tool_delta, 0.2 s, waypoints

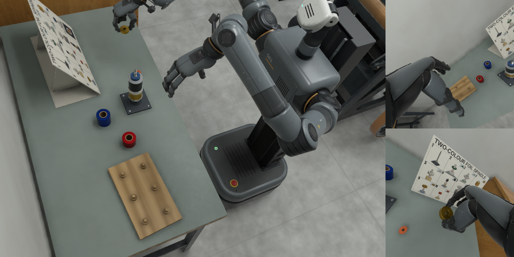R -139 1059 1072, 0 100 -2, -99 0 -17, 18, tips 17 23 124, 26 69 125, 6 45 63, -14 42 56. L 91 823 641, 0 100 0, 91 0 41, 96, tips 17 13 122, 29 -106 123, 6 -107 125, -18 -107 121. Base. Camera 2058, 12 86 50, 99 -14 0

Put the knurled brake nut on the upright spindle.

R530498487501500466485t502517496i499483496m500500500r500500500 L500500500500500500500 B500500500
